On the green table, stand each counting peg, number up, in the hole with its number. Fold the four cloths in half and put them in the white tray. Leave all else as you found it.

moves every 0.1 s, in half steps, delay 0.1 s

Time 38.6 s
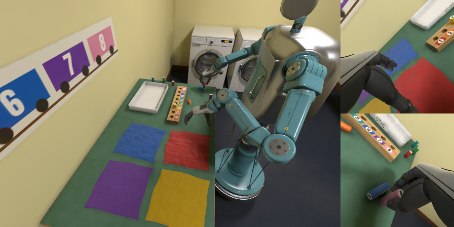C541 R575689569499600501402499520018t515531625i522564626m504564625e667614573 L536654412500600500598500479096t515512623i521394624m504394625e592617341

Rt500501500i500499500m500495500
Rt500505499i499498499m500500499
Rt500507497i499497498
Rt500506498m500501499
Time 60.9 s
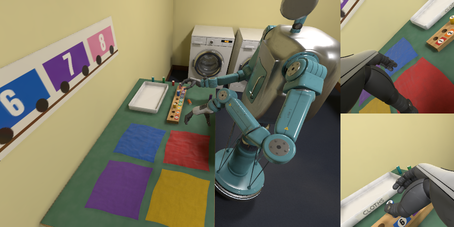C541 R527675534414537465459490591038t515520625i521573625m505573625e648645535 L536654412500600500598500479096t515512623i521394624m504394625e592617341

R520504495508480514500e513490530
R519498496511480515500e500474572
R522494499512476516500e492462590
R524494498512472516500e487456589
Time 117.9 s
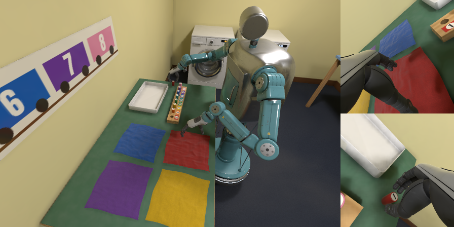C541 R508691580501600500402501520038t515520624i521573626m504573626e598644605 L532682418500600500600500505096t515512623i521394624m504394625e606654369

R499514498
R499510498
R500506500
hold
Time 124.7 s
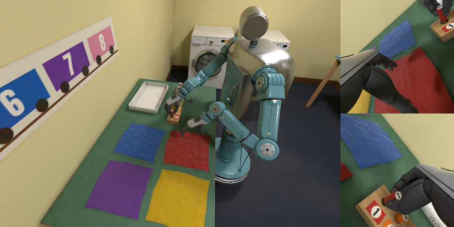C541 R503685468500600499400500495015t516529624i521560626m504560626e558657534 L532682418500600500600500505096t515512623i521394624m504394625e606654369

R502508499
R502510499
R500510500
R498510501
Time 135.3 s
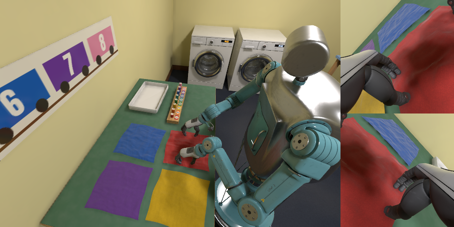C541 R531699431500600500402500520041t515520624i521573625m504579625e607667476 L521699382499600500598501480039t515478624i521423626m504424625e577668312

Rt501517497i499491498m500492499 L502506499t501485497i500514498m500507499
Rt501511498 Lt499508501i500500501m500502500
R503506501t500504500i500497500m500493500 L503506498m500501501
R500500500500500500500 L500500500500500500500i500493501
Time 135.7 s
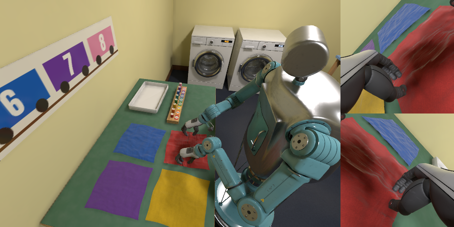C541 R531699430499600500402499520019t516535622i520565623m504573624e607667476 L521699382499600500598501480030t515474623i521432625m504426625e577668312

Rt500501500i500498500m500495500 Lt500505501i500493501m500501501
Rt500502500i500497500m500495500 Li500495500
Rt500503500i500497500 Li500496500
Ri500497500m500497500
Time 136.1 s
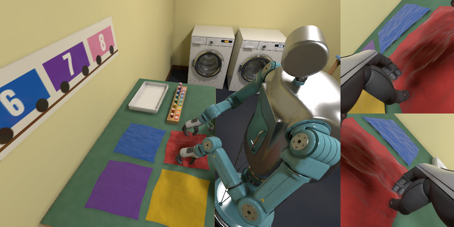C541 R531699430499600500402499520015t516535622i521563624m504568624e607667476 L521699382499600500598501480038t515479624i521426625m504427626e577668312

Rt500501500i500499500 Li500501500
R498502501t499499501i500501501 L500504500i500502500
R498504501t499497501 L500506500
R500506500t499497501i500502501 Li500501500
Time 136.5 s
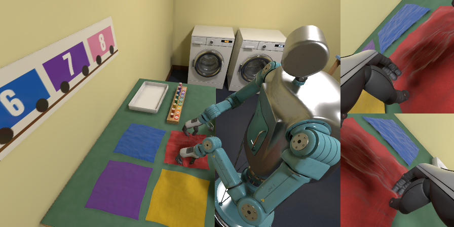C541 R531699430499600500402499520014t516535623i521562624m504565624e607667476 L521699382499600500598501480038t515479624i521426625m504427625e577668312

R500506500m500500501
Rt499497501
Rt499496501 L500508500t500497500i500503500m500503500
Rt499495501i500504501m500502501 Lt501494499i500504499m500503499
Rt499492501i500506501m500504501 Lt501484497i500510498m500505498
Rt499490502i500507501m500505501 L502506499t502475494i500514497m500509498
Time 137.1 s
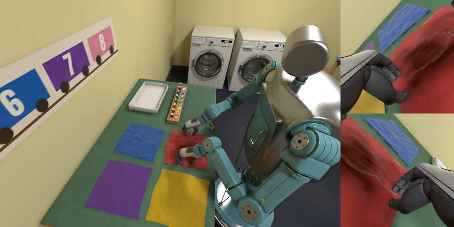C541 R531699430499600500402499520015t516533623i521563625m504565625e607667476 L521699382499600500598501480035t515479624i521430625m504429625e577668312

R500508500t499490501i501507500 Lt502477494
Rt500490501i501507500m500505500 Lt501488497m500505499
R503508501t500489501 L500504500t499517505i500489503m500495502
R500500500500500500500t500489502m500505501 L500500500i500488503m500493502
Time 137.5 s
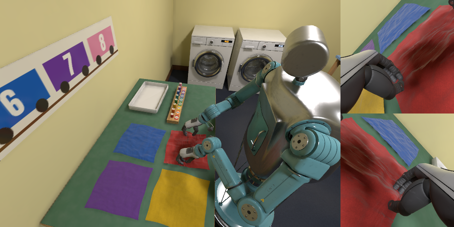C541 R531699430499600500402499520025t515529623i521570625m504569625e607667476 L521699382499600500598501480003t516457619i521442622m504436623e577668312

Rt500489502i500502501 Lt499516504m500491503
Rt499492501i500499501m500500501 Lt499511501i500492501m500493502
Ri500498500m500498500 Lt500509501
Lt500509501i500495501
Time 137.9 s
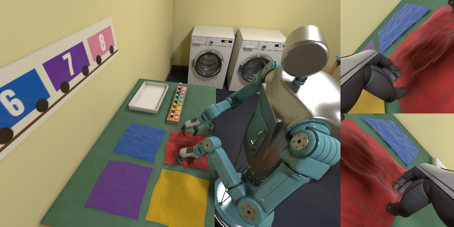C541 R530699431499600500402499520036t515521625i521572626m504572626e606667476 L521699382499600500598501480028t515473624i521430625m504430625e577668312

Rt500497500
hold
R500504500t500505499i500497499m500498499 Li501499500m500497501
R500506500t501510498i499495499m500497499 L500506500
R500508500t501512498i499494499m500497499 Lm500498501
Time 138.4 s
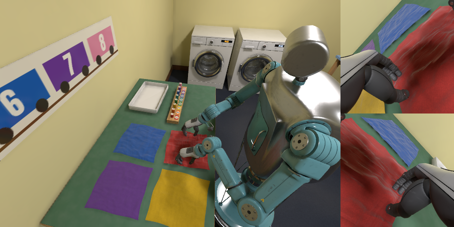C541 R531699430499600500402499520034t515521624i521569625m504570625e606667476 L521699382499600500598501480035t515478624i521429626m504429626e577668312

L500508500t500502500
Rt501509499 Li499502500
Rt501507499i501500500 Lm500499501
Rt501505500i500502501 Lt500501501
Li500502500
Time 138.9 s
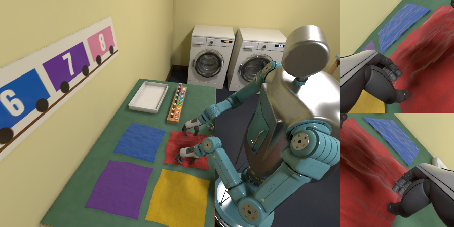C541 R531699430500600500402500520027t514524624i521565625m504567624e607667476 L521699382499600500598501480034t515478625i521429626m504429626e577668312

R497506502t501509499i500498500m500498500 Lt500500501
R497506502t502511498i500496499m500497500
Ri500496499m500497500 Lm500499500
Rt502511498 Lt501500500
Ri500498500m500498500 L500508500
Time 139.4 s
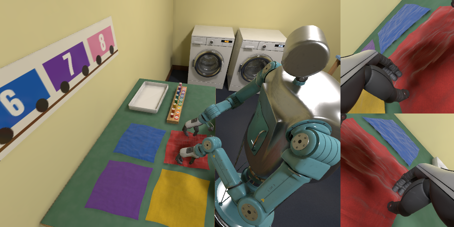C541 R531699430500600500402500520020t515528624i521561624m504565624e606667476 L521699382499600500598501480033t515478625i521431626m504429626e577668313

Lt501499500
Rt501507499i500498500m500498500 Lm500501500
Rt501507499i500498500m500498500 L500506500
R497506502m500498500 Lt501499499
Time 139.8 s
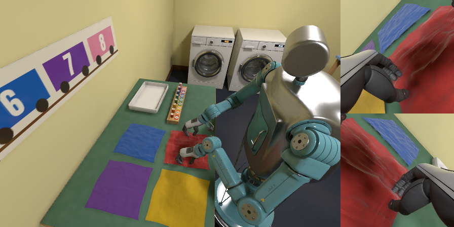C541 R531699430499600500402499520014t515531624i521559624m504562624e607667476 L521699382499600500598501480033t515477625i521431626m504429626e577668313

Rt501508498i500498499m500497499
L500508500t501498499
Ri500498500m500498500 Li500499500m500501500
L500508500m500501500
hold
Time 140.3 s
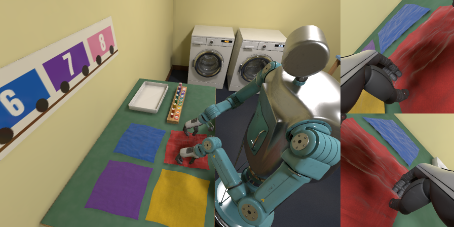C541 R531699430499600500402499520009t515534623i521557624m504560624e607667476 L521699382499600500598501480032t515477624i521431625m504429625e577668312

Rt500506499i500499500m500499500 Lt500498500
R497506502 Lm500502500
Ri500499500m500499500
Rt500505499i500499500
R498508504i500498500m500498500
hold
R498506504t500506499 Lt500497500
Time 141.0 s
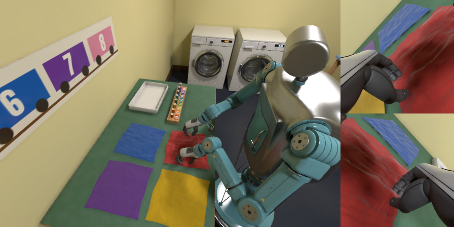C541 R531699430499600500402499520004t516537623i521555624m504557624e607667476 L521699382499600500598501480032t515477624i521431625m504429625e577668313

Rm500498500 Li500498499
Ri500498500
Rt500506498i500497499m500498500 Li500499500m500503499
Rt500507498 L500506500i500501501
Ri500497499
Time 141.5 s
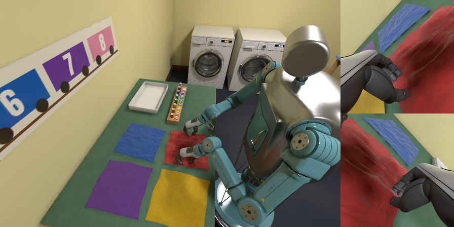C541 R531699430499600500402499520002t516538623i521554624m504556624e607667476 L521699382499600500598501480032t515476624i521429625m504431625e577668313

Lm500499500
L499508498
hold
hold
R498508501m500499499
hold
Rm500499500 Li500502499
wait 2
Ri500497499 L498506501t499498500
R498506504 Li500499500
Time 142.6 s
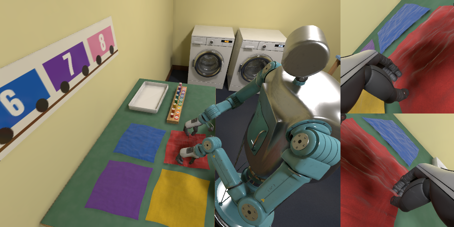C541 R531699430499600500402499520000t515539623i521554624m504555624e607667476 L521699382500600500598500480030t515476624i521431625m504430625e577668313

hold
L497508499
R499508503
Rm500499500 L499506498
hold
Lt500499500
Rt501506498 L497508499
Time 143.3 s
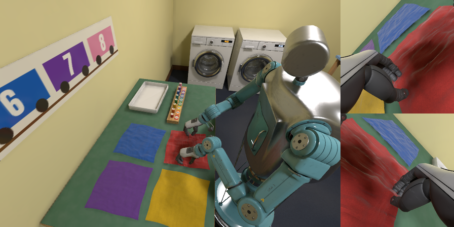C541 R531699430499600500402499520000t515539623i521553624m504554624e607667476 L521699382500600500598500480031t515476624i521430625m504430625e577668313

hold
hold
Lt501499500
L499506498
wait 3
L497508499
hold
hold
Lt500499500
hold
L500506500
hold
hold
R499506503t501509497i499495498m500498499 Lt500504500i500495500m500495500
R498504504501500497500t502519492i499489495m501495497 L499504498500500500500t500511500i500490501m500490501
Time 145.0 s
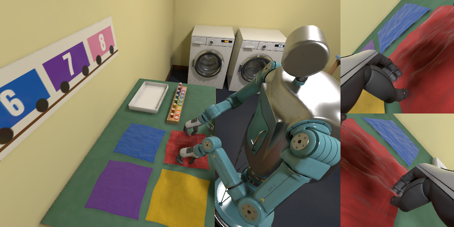C541 R531699430499600500402499520000t515539623i521553624m504554624e607667476 L521699382500600500598500480031t515476624i521430625m504430625e577668313

Rt504528487i499483492m501492496 L499502498499500498500t500513500
R498502501500500496500 L500500500t500513500m500493500
R500500500500502496500t504527486m500492496 L500500500499500498500t500507500i500495500m500494500
R499498503500502496500t505527486i503481491 L498498501500500496500t500499500i500496500
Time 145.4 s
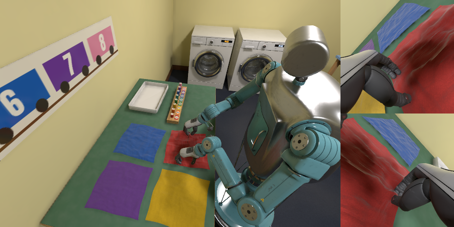C541 R531699430501600500402501520000t514541623i516554624m505553624e606666476 L521699382501600499598499480053t515489624i521423625m504421625e576668313

R499498503500500496500m500492496 L498496501500500496500i500496500m500499500
R498496501500500496500t505527486 L500494500i500498500
R499494498m500492496 L502494499499502498500t500498500i500501500m500501500
R499494498498500497500 L500496500500502496500m500501500
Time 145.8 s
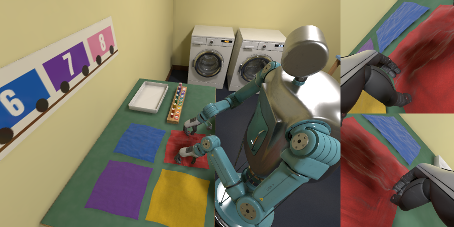C541 R531698431504600500402504521000t516541623i521554625m504552623e605666475 L521698382503600499598497480053t515487624i521419625m504419625e576668313

Rt503528486i498480490 L500496500500500496500
R498498501501500497500t503527487i498480491m501493497 Lm500501500
R500498500t501516493i499490495m501501499
R500500500500500500500t501483504i499512502m500515503
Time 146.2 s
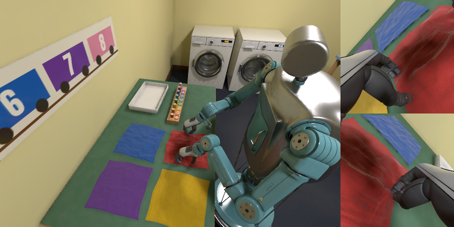C541 R531697431506600499402506521000t515550620i522551624m504550622e604666475 L521697382505600499598495479051t515486624i521420626m504420625e575667314

Rt501467505i500522502m499526503
Rt501467505i500520502m500522503
Rt500478501i499518500m500516500
Rm501507500
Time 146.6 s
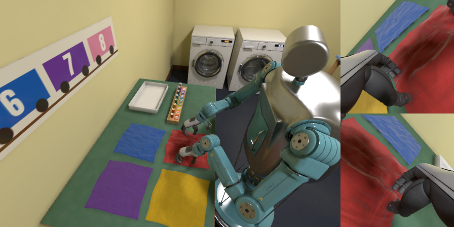C541 R531697431506600499402506521038t515520625i522572626m504574625e604666475 L521697382505600499598495479051t515486624i521420626m504421625e575667314

hold
Rt500498500
Rm500501500
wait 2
R497500502 L501500502
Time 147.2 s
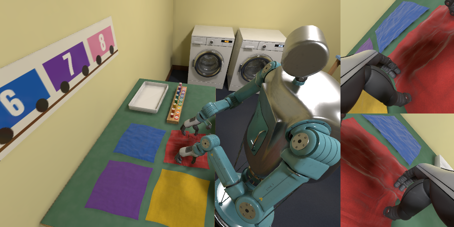C541 R531697431506600499402506521050t515514624i521579625m504579625e604666475 L521697382505600499598495479051t515486624i521420626m504421625e575667314

R493500504 L501500506
R490500503 L501500506499500498500
R490500503 L501502506
hold
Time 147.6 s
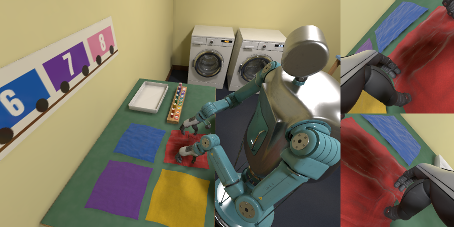C541 R529697431506600499402506520050t515514624i521579625m504579625e603665475 L522697383506600499598494479051t515486624i521420626m504421625e574667315

R498500501
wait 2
R500502500
R500504500 L502504499
R500506500 L502506499
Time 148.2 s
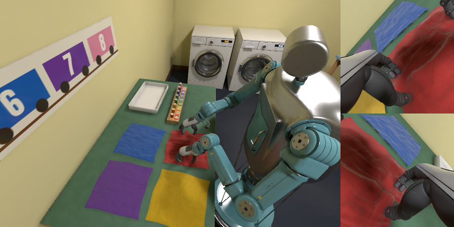C541 R529697431506600499402506521050t515514624i521579625m504579625e603665475 L522697383506600499598494479051t515486624i521420626m504421625e574668315

R500506500 L500506500
R502506499 L500506500
R503506501 L500506500
R503506501 L500508500
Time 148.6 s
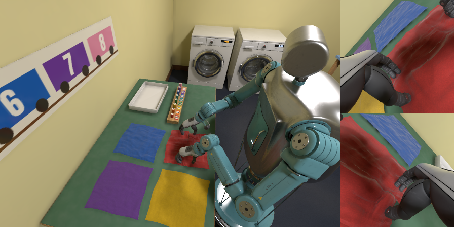C541 R528698431506600499402506521050t515514624i521579625m504579625e603666475 L522698383506600499598494479050t515486624i521421625m504421625e575668315

R500508500499500498500
hold
R503506501 Lm500499501
Rm500500501
Ri501500501
Rt500505500i500495500m500496500 Lt500495500i500505500m500505500
Rm500495500
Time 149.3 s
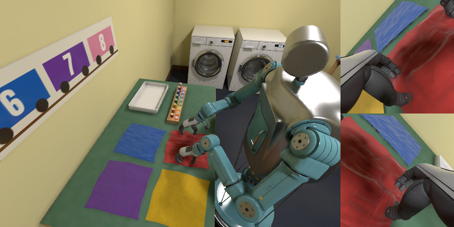C541 R529698431505600499402505520050t515514624i521579625m504579625e603666475 L522699383505600499598495480049t515486624i521422625m504422625e575668315

Rt500505500i500495500 Lt500495500
Rt500504500i500495500m500495500 Lt500496500i500505500m500505500
Rt500504500i500495500m500500501 Lt500496500i500505500m500505500
Rm500502500 Lt500496500i500501500m500505500
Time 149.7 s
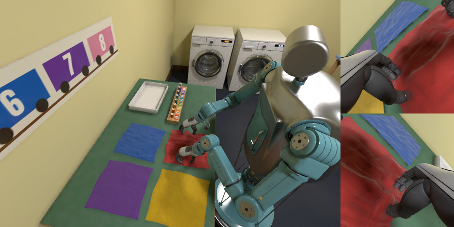C541 R528698432505600499402505520042t515519624i521576626m504576625e603666475 L521699383505600499598495480041t515480624i521423626m504427625e575668315

Rt500503500i500494500 Lt500496500m500505500
R502506499t500504500i500499500 Lt500496500m500505500
L504506500t500496500i500501500m500505500
Rt500504500 Lt499496500i500501500m500505500
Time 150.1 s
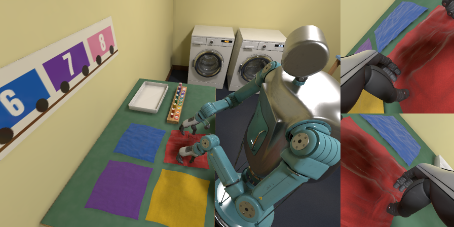C541 R528698432505600499402505521037t515524624i521575626m504578625e603666475 L521699383505600499598495480032t516475624i521423626m504434625e575668315

Rt500503500 Lt499496500i500501500m500505500
Rt500503500 Lt500496500i500501500m500505500
Rt499503500 Lt500496500m500505500
Rt499503500 Lt500496500i500501500m500505500
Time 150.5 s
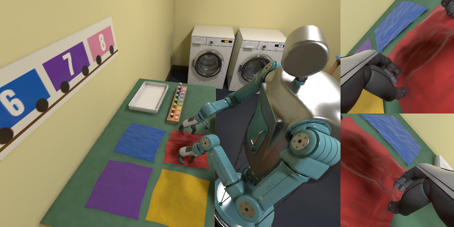C541 R528698432505600499402505521034t516527624i521575626m504578625e603666475 L522699383505600499598495480026t515471624i521422626m504439625e575668315

Rt500503500 Lt500496500m500505500
Rt500503500 Lt500496500m500505500
Rt500503500 Lt500496500m500505500
Lt500496500m500505500
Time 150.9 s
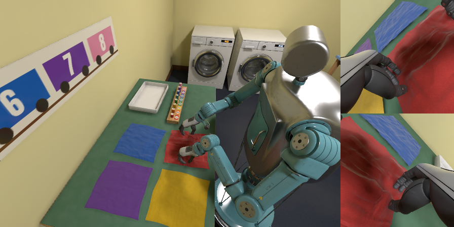C541 R528698432505600499402505521031t515531624i521575626m504578625e603666475 L522699383505600499598495480018t515466624i521422625m504445625e575668315

Rt500503500 Lt500496500m500505500
Rt500503500 Lt500496500m500505500
Rt500503500 Lt500496500m500504500
Rt500503500 Lt500496500
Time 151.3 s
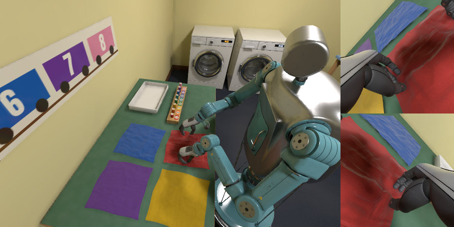C541 R528698432505600499402505521027t515534624i521575626m504578625e603666475 L522699383505600499598495480010t515461625i521422625m504452626e575668315

Rt500503500 Lt500495500
Rt500503500 Lt500494500
Rt500503500
Rt500503500 Lt499495499
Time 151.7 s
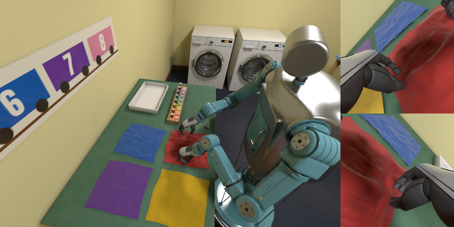C541 R528698432505600499402505521024t515538624i521575626m504578625e603666475 L522699383505600499598495480006t516458625i521422625m504452626e575668315

Rt500503500 L502508499t500495498i500506500m500503499
Rt500503500 Lt500490496i500508499m501504497
Rt499504500 Lt500489496i500509499m501505497
Rt499505500
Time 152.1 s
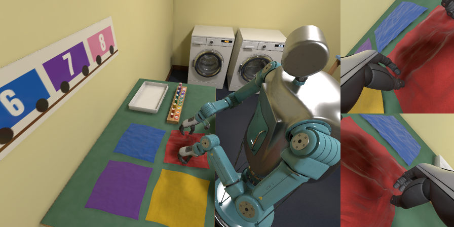C541 R528698432505600499402505521021t516541625i521575626m504578625e603666475 L521699383505600499598495480000t517451623i521424625m504454625e575668315

Rt500505500 Lt498505501i500499500m500500501
R503504501 Li500501500m500499500
Rt500504500 Lt499503501i500503500m500501500
R502506499t500503498i500494499m500496500 Lt498502501m500499500
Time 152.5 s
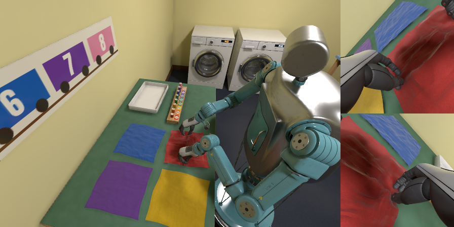C541 R528698432505600499402506521017t515545625i521575626m504578625e603666475 L522699383505600499598495479000t517451623i521425625m504455625e575668315

Rt501508497i500491499m500495500 L503506498i501504500
Rt501509496i500490498m500495499 Lt498502501i501505500
Ri500493499m500495499 Lt498502501
Lt498502500i500502500
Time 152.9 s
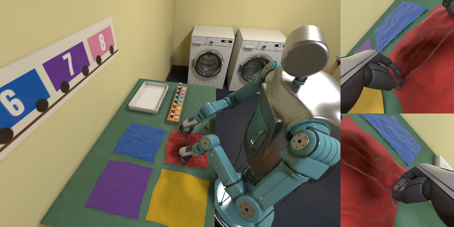C541 R528698431506600499402506521004t516552622i521568625m504575625e603666475 L521699383505600499598495480000t517451623i521425626m505455624e575668315

Rm500498500 Lt499498499i500505499m500501500
Lt499496498i499507499m500502499
Lt499496498
hold
Li500505499
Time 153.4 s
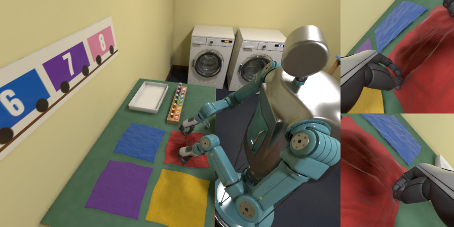C541 R528699431506600499402506521003t515552622i521567625m504573624e603666475 L522699383505600499598495480000t517448622i521427625m504455624e575668315

Rt501511496i499492498m500496500 Lt500491496i500510498m500504498
R503500501500500500500t503521489i499484495m500493498 L504504500t501481490i500516496m501507496
R503496501t504525487i499482494m500491498 L503500501t502479488i500517495m501508495
R503492501501500502500t504523487 L503496501500500500500i500515495
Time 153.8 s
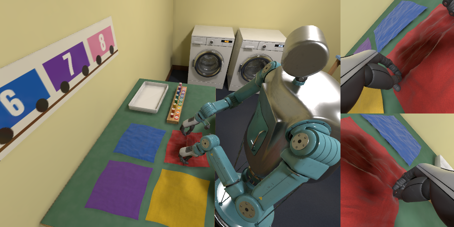C541 R529698431506600499402506520000t514557621i521567625m504569624e603666475 L522699383506600499598494480000t517440619i521433624m504460622e575668315

R500488500t505522488i499480493m500493498 L500492500t502485491i499515495m500502498
R500488500501500502500 L499492498499500503500
R499488498m501493498 L498492501m500502499
R499492498499500503500 L500494500501500502500
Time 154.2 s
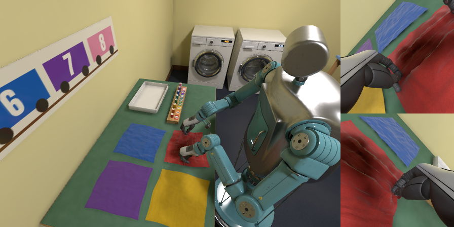C541 R529696431504600499402504520000t513560620i521561623m503568624e603665475 L522697383504600498598495480000t517438618i521433624m505462620e575668315

R500494500i499486495m501492498 L500496500t501492495i499512497m500499501
Lt499517505i500498501m498478506
Lt498545507i500483502m498455507
Ri499487495 Lt498554506i500478502m499453504
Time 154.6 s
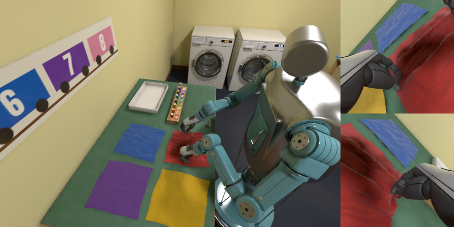C541 R529695431503600499402503520000t512561619i521559623m504569624e603665476 L522697383504600499598496480002t517453622i521429625m504442626e575668315

Lm500470499
Lt499522499m500488498
Li500499499m500496499
hold
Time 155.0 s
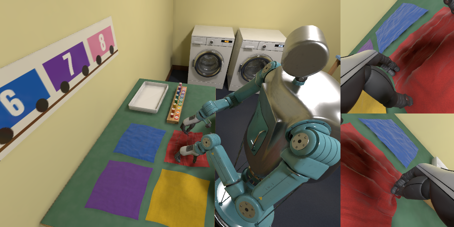C541 R529695431503600499402503520000t513561619i522558623m504569624e603665476 L522697383504600499598496480067t515493624i521411627m504413625e575668315

Lt500501500
Lt501499500
Lt501499500
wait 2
Rt505512493i499492497m501495498 Lt500506500i500494499m501494500
Rt502482505i500510503m501508501 L500500500499500503500t500511500i500489499m501489500
Rt500452508i500529504m501524502 L503500501500500504500t500515499i500485499m500484500
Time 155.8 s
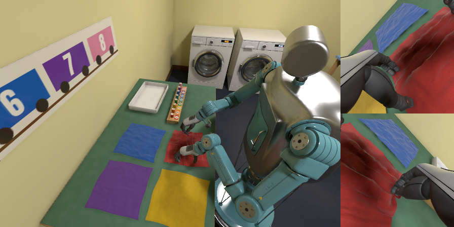C541 R529695431503600499402503520000t513561619i522559623m504569624e603665476 L522697383504600499598496480070t515496624i521410626m504410625e575668315

Rt501438506i501536502m500524502 Lt500512499i500488499m500487500
Rt502452501i499529499m500521500 L503500501502500503500t500507499
Rt502473497 L503500501501500506500
Rm500505499
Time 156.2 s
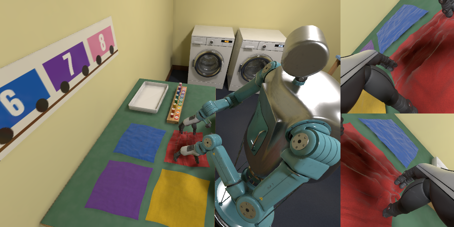C541 R529695431503600499402503520072t514506627i522593627m504593626e603665476 L522697383501600500598499480096t515512623i522394624m504394625e576668314

L503500501502500503500
L503500501502500503500
L503500501500500504500
L502500499500500504500
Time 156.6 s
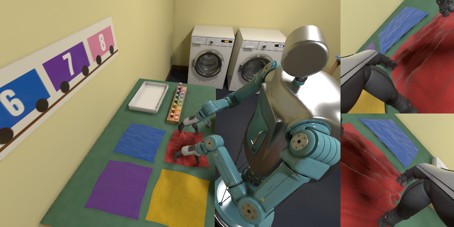C541 R529695431503600499402503520087t515496625i521598625m504598625e603665476 L523697383498600501598502479096t515512623i522394624m504393625e577668313

hold
hold
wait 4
L500502500
L500504500
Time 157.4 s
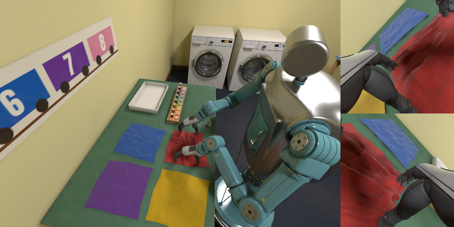C541 R529695431503600499402503520088t515496625i521598625m504598625e603665476 L523697383496600501598504479096t515512623i522394624m504393625e578669313

L500506500
L500506500
hold
L500504500
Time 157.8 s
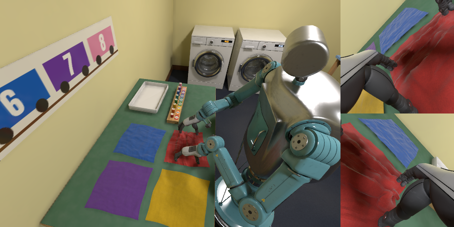C541 R529695431503600499402503520088t515496625i521598625m504598625e603665476 L523698383496600501598504479096t515512623i522394624m504393625e578669313

L500504500
L500504500
hold
L501504502
